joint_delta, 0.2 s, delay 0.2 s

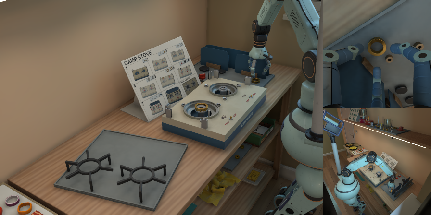R joints 45 45 91 6 40 -80, 382 -397 882, 1 0 -100, 86 50 1, 56, tips 0 -36 146, 31 18 146, -31 18 147. Torso joints 309. Base. Camera -259 1364 1714, 51 -71 -49, -82 -57 -4

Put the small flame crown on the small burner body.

R498538495504466496491t500505500i496498500m504497500 B500500500
